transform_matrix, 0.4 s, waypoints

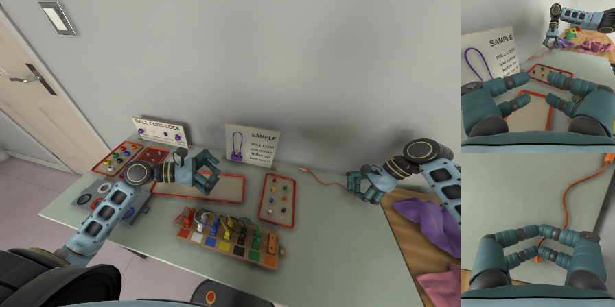R 508 -339 21, -7 37 -93, 98 20 1, 0, tips 19 -4 112, 19 7 113, -19 7 112, -19 -7 112. L 411 111 141, 39 -91 -17, -92 -39 0, 21, tips 19 19 109, 19 -19 109, -19 -19 109, -19 19 109. Base. Camera 131 18 512, 69 16 -71, 22 -97 0
right matrix: -0.185 0.980 -0.066 0.508 0.908 0.197 0.369 -0.339 0.375 0.008 -0.927 0.021; gripper: 0.000; thumb: 0.019 -0.004 0.112; index: 0.019 0.007 0.113; middle: -0.019 0.007 0.112; ring: -0.019 -0.007 0.112
left matrix: 0.064 -0.919 0.388 0.411 -0.160 -0.393 -0.905 0.111 0.985 -0.004 -0.173 0.141; gripper: 0.021; thumb: 0.019 0.019 0.109; index: 0.019 -0.019 0.109; middle: -0.019 -0.019 0.109; ring: -0.019 0.019 0.109
base: 0.000 0.000 0.000

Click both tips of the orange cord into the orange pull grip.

right matrix: -0.064 0.997 0.032 0.518 0.907 0.045 0.420 -0.302 0.417 0.056 -0.907 0.099; thumb: 0.019 0.011 0.096; index: 0.019 -0.015 0.089; middle: -0.019 -0.014 0.090; ring: -0.019 0.013 0.090
left matrix: 0.064 -0.919 0.388 0.411 -0.160 -0.393 -0.905 0.111 0.985 -0.004 -0.172 0.141; thumb: 0.019 0.018 0.109; index: 0.019 -0.018 0.109
